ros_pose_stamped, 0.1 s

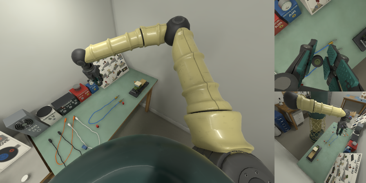R 692 143 1028, 28 -8 -96, -25 -97 1, 25. Base. Camera 126 -18 1489, 64 -15 -75, -23 -97 0
pose: {position: {x: 0.6922, y: 0.1434, z: 1.0275}, orientation: {x: 0.981, y: -0.124, z: 0.146, w: 0.022}}
gripper: {position: 0.0253}
base: {forward: 0.0000, left: 0.0000, turn_left: 0.000}

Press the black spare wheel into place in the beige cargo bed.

pose: {position: {x: 0.7095, y: 0.0935, z: 1.0361}, orientation: {x: 0.977, y: -0.154, z: 0.145, w: 0.026}}
gripper: {position: 0.0176}
